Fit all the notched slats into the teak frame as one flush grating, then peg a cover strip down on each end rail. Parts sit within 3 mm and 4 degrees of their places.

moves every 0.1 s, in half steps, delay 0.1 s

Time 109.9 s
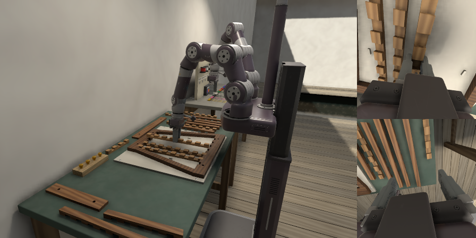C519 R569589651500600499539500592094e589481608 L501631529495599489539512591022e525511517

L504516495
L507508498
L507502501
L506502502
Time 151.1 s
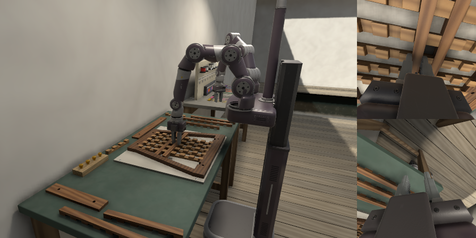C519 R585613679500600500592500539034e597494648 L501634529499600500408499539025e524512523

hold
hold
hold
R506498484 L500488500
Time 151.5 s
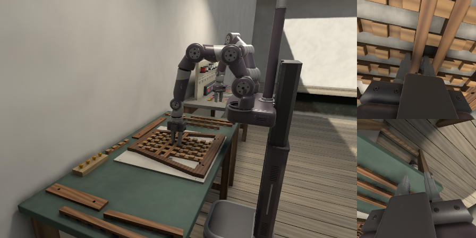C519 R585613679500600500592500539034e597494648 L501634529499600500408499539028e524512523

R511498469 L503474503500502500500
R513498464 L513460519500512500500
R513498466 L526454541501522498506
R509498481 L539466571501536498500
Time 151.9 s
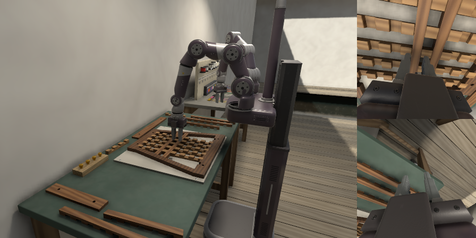C519 R587613673500600500592500539034e598493646 L503628532499600500411499545030e527507524

L549482593500548500500
L554492605500554500500
L556494607501556498500
L557494605501556498500
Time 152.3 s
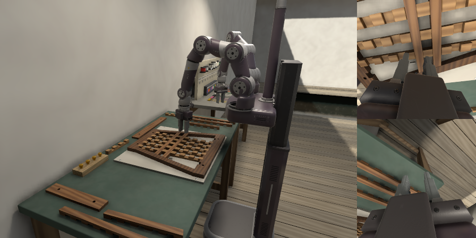C519 R588613672500600500592500539034e598492645 L513624552499600499432500573034e535503536

L557492602501554498500
L557492602501554498500
L557494605503554497500
L556496607503556497500
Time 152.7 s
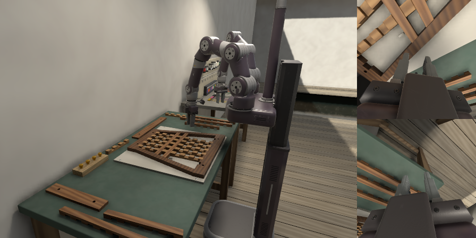C519 R588613672500600500592500539034e598492645 L526623578499600499471500596034e546504553

L557494605501556498500
L557494605503556500500
L557494605504554498500
L555494601501552498500
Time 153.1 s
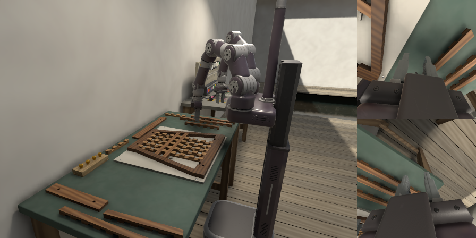C519 R588613672500600500592500539034e598492645 L537622598499600500507500600034e553506562

L551494594501550498500
L538496570501538498500
L524498539501522498500
L511498515
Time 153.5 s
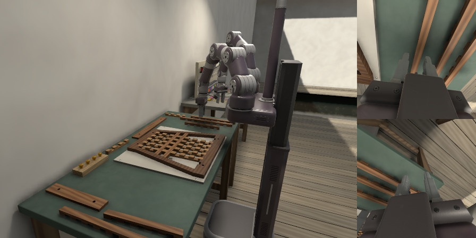C519 R588613672500600500592500539034e598492645 L546621615499600500537501593034e560511571

L503498503503502500500
hold
hold
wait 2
L500524497
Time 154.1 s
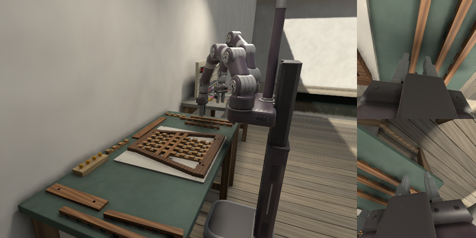C519 R588613672500600500592500539034e598492645 L547621617499600501539500592034e561512572

L500552497
L501570498
L503570497
L501550496
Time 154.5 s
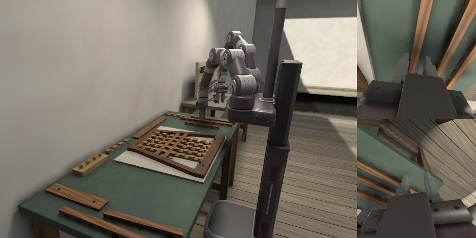C519 R588613672500600500592500539034e598492645 L547631617499600500539500592034e560519575

L501528496
L501512498
L501502498
hold
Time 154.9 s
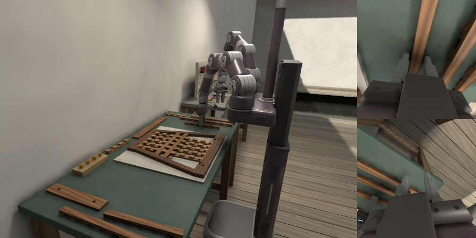C519 R588613672500600500592500539034e598492645 L547639617499600500539500592034e559525577

L500498497500502500466
hold
hold
hold
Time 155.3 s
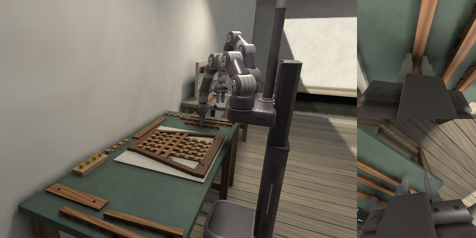C519 R588613672500600500592500539034e598492645 L547639617499600500540500592021e559525577

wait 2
L501484498
L500468497500498500500
L491444487500492500500
L475426473498486499500
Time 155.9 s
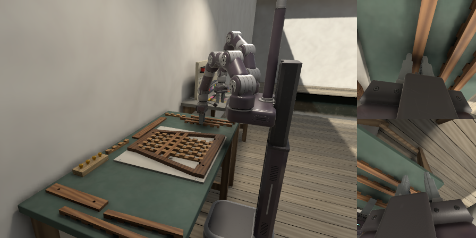C519 R588613672500600500592500539034e598492645 L546634616499600500539500592021e559523576

L449432448498472496500
L425454427498456496500
L412476416497450497500
L408492410496448499500
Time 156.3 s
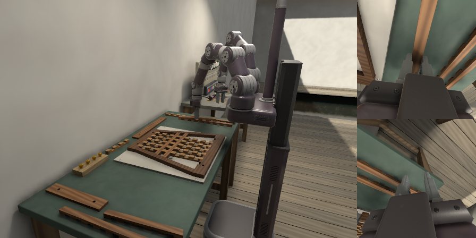C519 R588613672500600500592500539034e598492645 L531622602502600500510499599021e550510565

L408498410496446499500
L408498410496446499500
L408498407496448499500
L408500407493448499500
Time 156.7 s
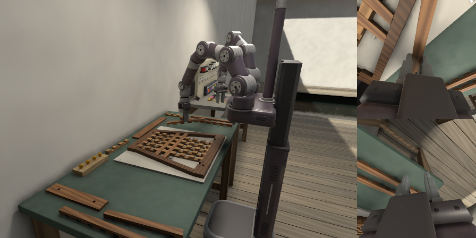C519 R588613672500600500592500539034e598492645 L514621586504600499476502597021e541509557

L407500409493446499500
L407500412494446500500
L408500410494448500500
L408500410494448500500
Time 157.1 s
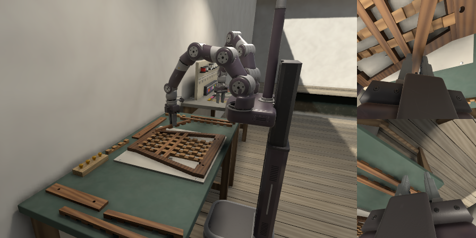C519 R588613672500600500592500539034e598492645 L494622567506600498440506580021e528511546

L408500410493446499500
L410502412493448499500
L421514421494456500500
L436526437494464500500
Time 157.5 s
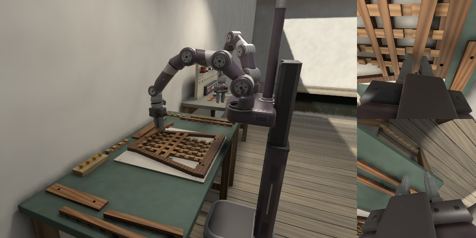C519 R588613672500600500592500539034e598492645 L474622549509600496415510552021e517517535

L462528462496478502500
R501498498 L486522483497490503500
L500510494
L503502500
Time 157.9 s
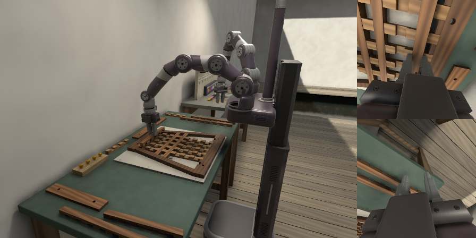C519 R587613672500600500592500539034e598492645 L467628542509599495408510539021e511524530

hold
hold
L500512500
L502522501
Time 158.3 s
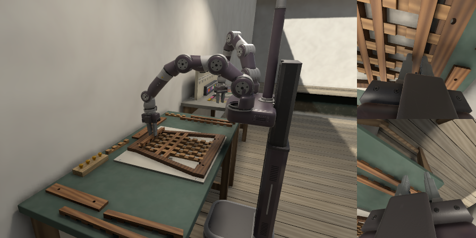C519 R587613672500600500592500539034e598492645 L467628542509599495408510539021e511525530

L503518503
L505506504
L505500504
L503500503
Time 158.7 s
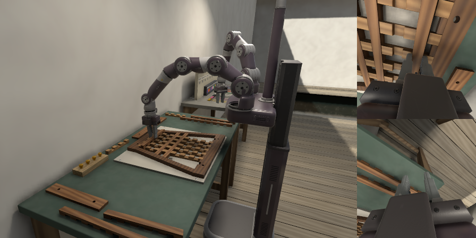C519 R587613672500600500592500539034e598492645 L467631543509599495408510539021e511527531

L501504498
L501508496
L500508497
L498508499
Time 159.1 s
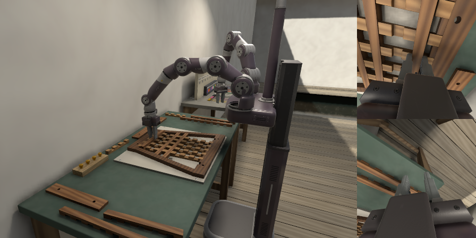C519 R587613672500600500592500539034e598492645 L467633543509599495408510539021e510528531

L496506502
L493504502502500501500
L496504502506500511500
L498506499509500521500
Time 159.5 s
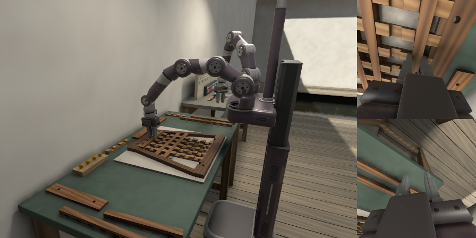C519 R588613672500600500592500539034e598492645 L466634543508600496408509539021e510530531

L501506498505500515500
hold
hold
hold
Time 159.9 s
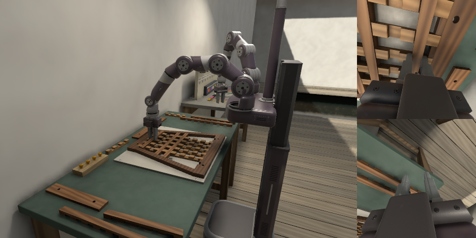C519 R588613672500600500592500539034e598492645 L467634543499600500408500539021e512526530

L500504500500500500510
L500504500500500500507
hold
hold
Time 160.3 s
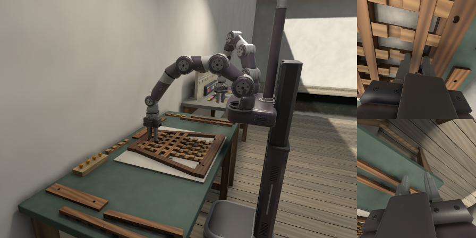C519 R588613672500600500592500539034e598492645 L466634543499600500408499539028e512526530

L501504498
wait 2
L500490497
L498474496
L488458487500502500500
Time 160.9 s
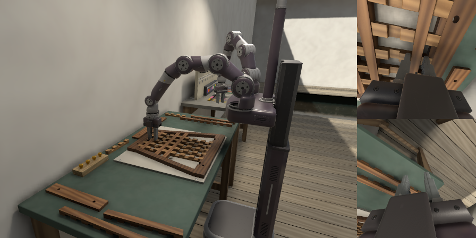C519 R587613672500600500592500539034e598492645 L466634543499600500408499539028e512526530

L478456476500504500506
L462472464500508500500
L454496458500510500500
L461508466
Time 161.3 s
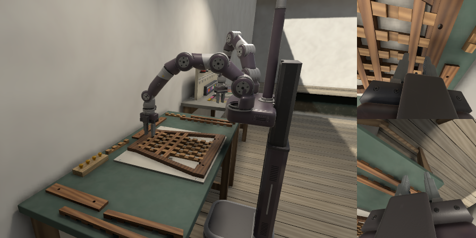C519 R588613672500600500592500539034e598492645 L461626539499600500409499542034e511523527

L477510478500504500500
L492506491
hold
hold
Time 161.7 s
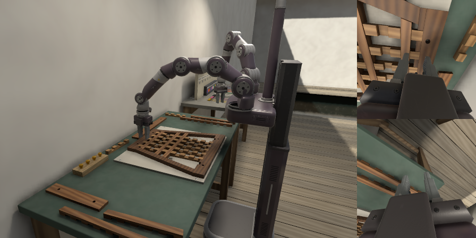C519 R587613672500600500592500539034e598492645 L455628534500600500411500546034e509527524

hold
L501500498
hold
B503502500
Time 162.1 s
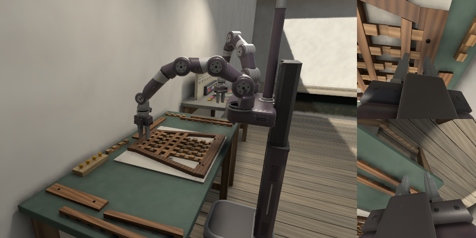C519 R587613672500600500592500539034e598492645 L455628534499600500411500546034e509527524

B513508500
B527517500
B538524500
B545528500
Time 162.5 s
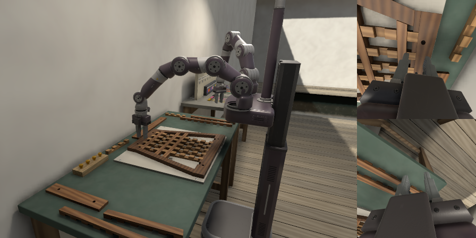C519 R583613671499600500592501539034e592492644 L451627533499600499411499546034e502528523

B546529500
B541527499
B532521499
B519512500
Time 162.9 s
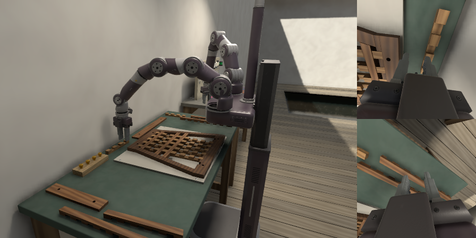C519 R556613666501600500592499539034e566492640 L423629529500600500411500546034e476527518

hold
hold
hold
hold
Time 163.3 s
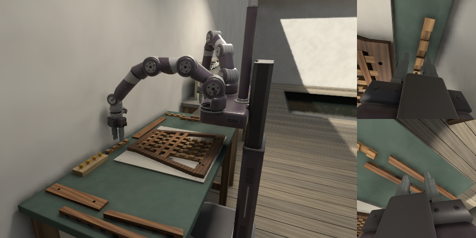C519 R554613666500600500592500539034e564492639 L421628528499600500411500546034e475527518

hold
hold
hold
hold
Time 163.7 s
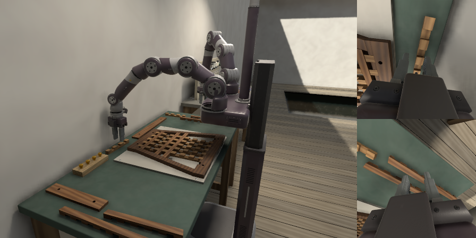C519 R553613666500600500592500539034e564492639 L421628528500600499411500546034e474528518

hold
hold
L495506503
L489514506
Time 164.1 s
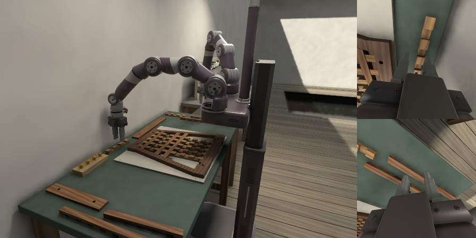C519 R554613666500600500592500539034e564492639 L421628528499600500411500546034e474527518

L489522506
L492530506
L495542503
L497550500
